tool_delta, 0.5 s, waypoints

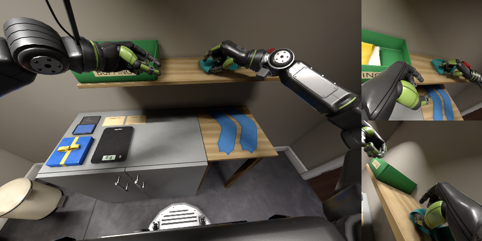R 111 207 485, -67 64 38, -55 -77 33, 15, tips 15 26 124, 15 69 126, 6 43 74, -10 40 66, -22 39 60. L -70 156 345, 86 51 8, 9 1 -100, 20, tips 15 -23 124, 15 -72 126, 6 -44 74, -10 -40 66, -21 -39 60. Base. Camera 1380, 0 75 67, 100 0 0

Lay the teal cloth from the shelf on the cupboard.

R496506499500500500499t500500500i500499499m500500500r500500500l501500499 L500500500500500500501t500501500i500500500m500500500r500500500l500500500 B500500500
